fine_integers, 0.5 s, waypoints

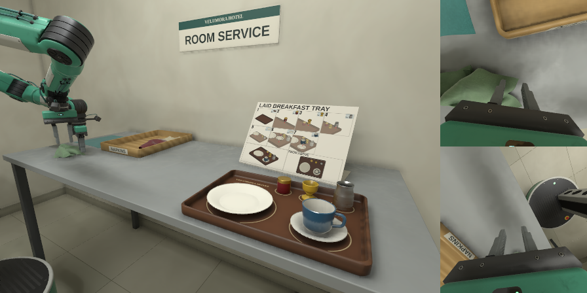R 345 -270 122, 0 0 -100, -94 35 0, 34. L 484 -129 33, 0 2 -100, -34 -94 -2, 36. Base. Camera -118 -1288 335, 83 49 -25, 51 -86 0
34527,-27037,12156,-17940,25768,14,3442,48382,-12858,3253,-30741,5441,31,3563,0,0,0

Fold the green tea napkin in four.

34533,-27008,12163,-17961,25754,10,3442,48341,-12844,1332,-30756,5441,20,3563,1,7,-3
